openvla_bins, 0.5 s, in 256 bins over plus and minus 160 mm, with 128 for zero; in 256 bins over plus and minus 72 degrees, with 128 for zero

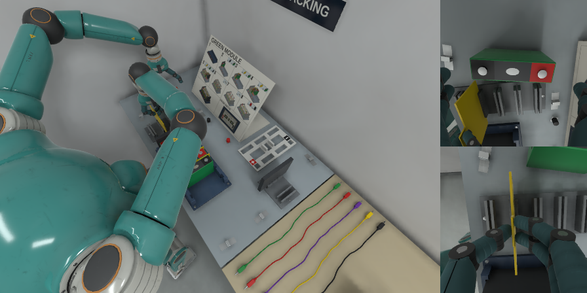R -281 -151 874, -9 37 92, 82 -50 28, 0, tips 0 -10 146, 12 8 147, -12 8 147. L -263 -282 946, 2 54 84, 90 -38 22, 126, tips 0 83 140, 12 -82 141, -12 -82 142. Base. Camera 770, -2 -54 -84

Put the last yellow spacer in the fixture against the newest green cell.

140 97 46 126 136 138 0 128 133 125 128 124 126 128 125 127 128 128 128 127 128 128 255 128 128 128 128 128 128 128 128 128 128 128 128
